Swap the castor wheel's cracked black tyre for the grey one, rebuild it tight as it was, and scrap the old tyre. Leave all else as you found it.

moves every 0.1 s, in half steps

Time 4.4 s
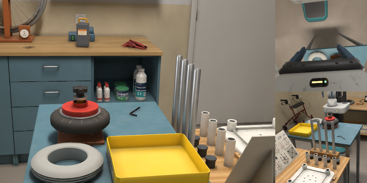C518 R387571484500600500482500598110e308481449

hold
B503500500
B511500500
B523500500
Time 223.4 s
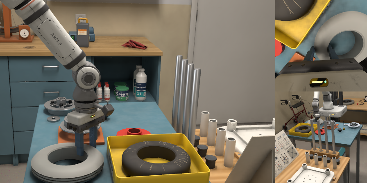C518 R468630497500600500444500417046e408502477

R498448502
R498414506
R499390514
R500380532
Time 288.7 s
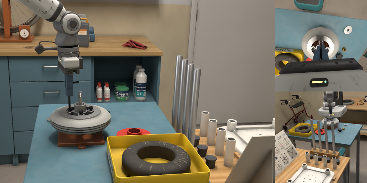C518 R449599535501600500473500596005e386492486

R500500500500624502500
R500500500502624500500
R500500500502624500500
R500500500500624500500
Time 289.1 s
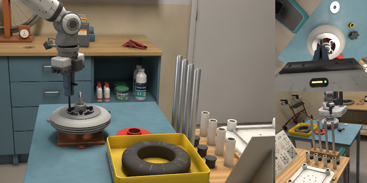C518 R449599535500600500557499582005e386492486

R500500500500624502500
R500500500502624500500
R500500500502622500500
R500500500500622500500
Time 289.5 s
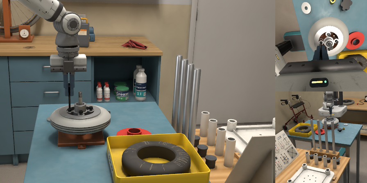C518 R449599535500600500600500509005e386492486

R500500500500624502500
R500498500502616500500
R500492500502576500500
R500486500500522500500
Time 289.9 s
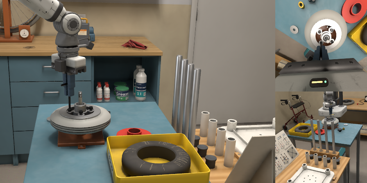C518 R449599535500600500579500438005e386492485

R500488500500456500500
R500494500500406498500
R500498500500382498500
R500498500498378500500
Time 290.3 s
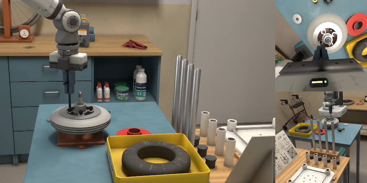C518 R449597535501600501599499486005e385492485

R498500500498378500500
R498500500500378500500
R500500500500376500500
R500498500500376500500
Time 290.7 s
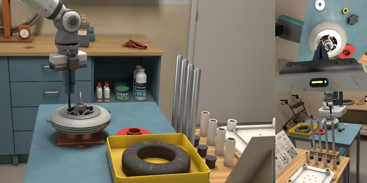C518 R449597535500600500574500567005e385492485

R500500500498376500500
R500500500500376498500
R500500500500376498500
R500500498500378500500
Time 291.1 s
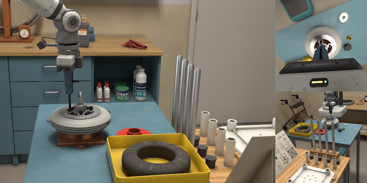C518 R449597535500600500496500600005e385492485

R500500498498378500500
R500500500498376500500
R500498500500376498500
R500498500500376498500
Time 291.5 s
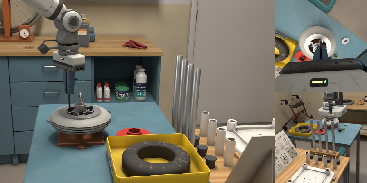C518 R449597535500600500420500561005e385492485

R500500498500376500500
R500500500498376500500
R500500500500378500500
R500498500500376498500
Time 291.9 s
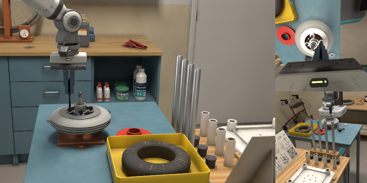C518 R449597535500600500403500478005e385492485

R500500500500376498500
R500500500500376498500
R500500500500376500500
R500498500500384500500
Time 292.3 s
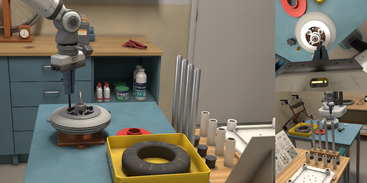C518 R449597535500600500455500410005e385492485

R500502500500426500500
R500504500500470500500
R500508500
R500508500
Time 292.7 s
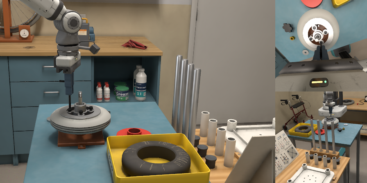C518 R449598535500600500488500401006e386492485

R500506500
R500504500
hold
hold
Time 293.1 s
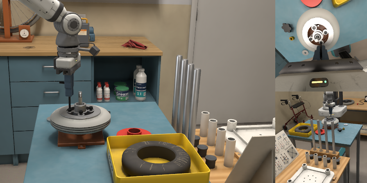C518 R449599535500600500487500401005e386492486

R500498500500548500500
R500498500500596500500
R500498500500620500500
R500500500500620500500
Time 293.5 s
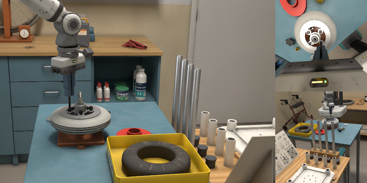C518 R449599535500600500438500421005e386492486

R500500500500622500500
R500500500500622500500
R500500500502622500500
R500500500502620500500
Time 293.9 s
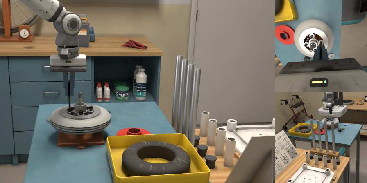C518 R449599535500600500400500496005e386492486

R500500500502620500500
R500500500500622502500
R500500500500622502500
R500500500500622500500
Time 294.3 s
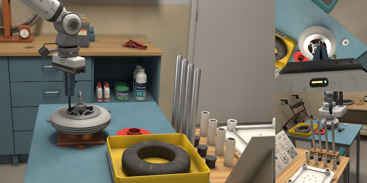C518 R449599535500600500432500573005e386492486

R500500500502622500500
R500500500502622500500
R500500500502622502500
R500500500500622500500
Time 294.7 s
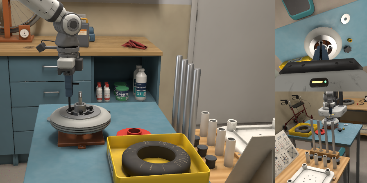C518 R449599535500600500512500599005e386492486

R500500500500622500500
R500500500500614500500
R500500500502584500500
R500500500500552500500
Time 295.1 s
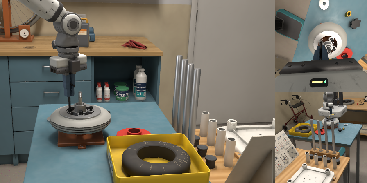C518 R449599535500600500577500564005e386492486

R500498500500534500500
R500498500500530500500
R500498500502530500500
R500498500500530500500
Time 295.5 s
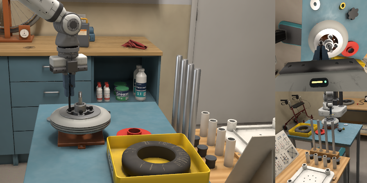C518 R449599535500600500590500544005e386492486

R500498500500530500500
R500498500500528500500
R500498500502528500500
R500498500500530500500
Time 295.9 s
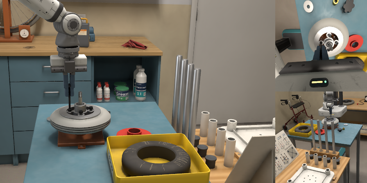C518 R449599535500600500597500524005e386492486

R500498500500530500500
R500498500500530500500
R500498500500530500500
R500498500500530500500
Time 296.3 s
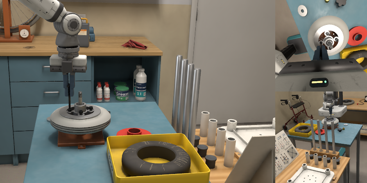C518 R449599535500600500600500502005e386492486

R500498500500528500500
R500498500502528500500
R500498500502530500500
R500498500500530500500
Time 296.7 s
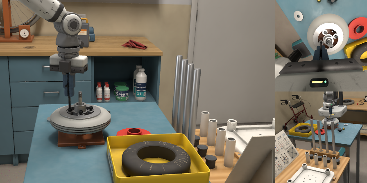C518 R449599535500600500598500482005e386492486

R500498500500530500500
R500498500500528498500
R500498498500522498500
R500498498500516500500
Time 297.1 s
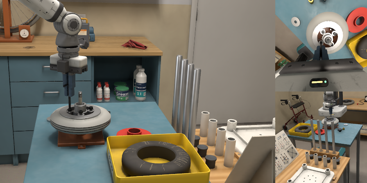C518 R449599535500600500593500464006e386492486

R500498498500512500500
R500498498500512498500
R500498498500512498500
R500498498500512500500
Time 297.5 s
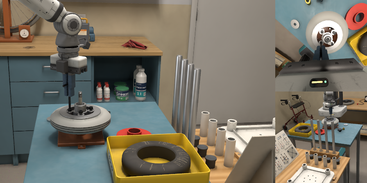C518 R449599535500600500590500457006e386492486

R500500500500496500500
hold
hold
hold
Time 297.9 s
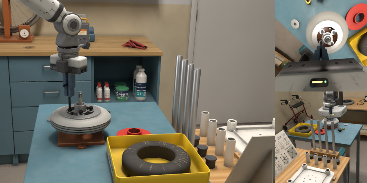C518 R449600535500600500591500458006e386492486

hold
R500498500500498500500
R500496500498496500500
R500484500
R500474500500496500500
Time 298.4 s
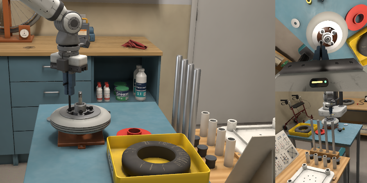C518 R449598535500600499592500460006e386492486

R498478504502476500500
R497492510500452500500
R495500518500422500500
R496500522500400500500
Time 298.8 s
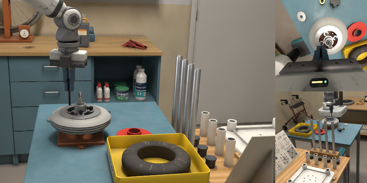C518 R448596537500600500600500500006e385492486

R494498525500390500500
R494498527500388498500
R500498524500386500500
R505498518500384500500
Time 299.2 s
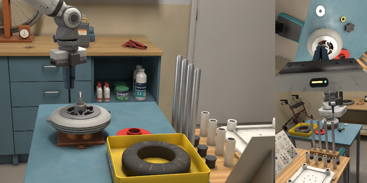C518 R448595542500600500569500572006e385493488

R513500513500386500500
R519500509500386500500
R525500506500386500500
R526500504500384500500
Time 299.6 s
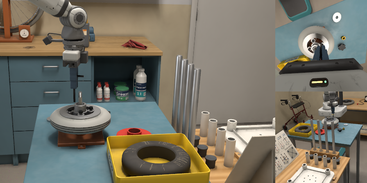C518 R452596544500600500495500600006e388495490

R526498504500384498500
R524498504500386498500
R526498504500386498500
R526500504500386500500
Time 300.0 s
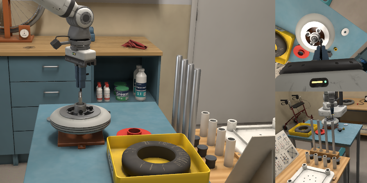C518 R457595545500600500424500564006e391497492

R526500504500384500500
R524500504500384500500
R524500502500386498500
R522500498500386498500
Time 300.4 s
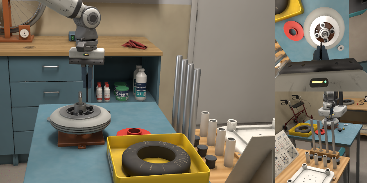C518 R463596546500600500401500488006e395500493

R518500493500386498500
R513498485500384498500
R508500479500384498500
R506500475498386500500
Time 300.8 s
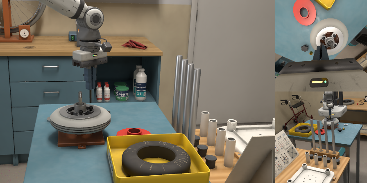C518 R465596543500600500441500419006e396500492

R504500476498388500500
R504500476500396500500
R503500482500418500500
R501502488500444500500
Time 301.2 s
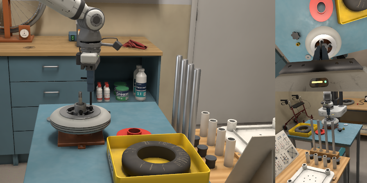C518 R466596538500600500503500400006e396499490

R502504494500470500500
hold
hold
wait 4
R498502500
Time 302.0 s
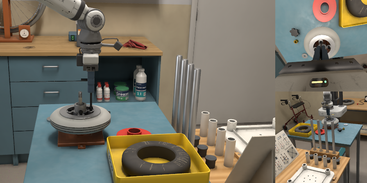C518 R466596538500600500511500401006e397499490

R498504502
R500506502
R500508500
hold
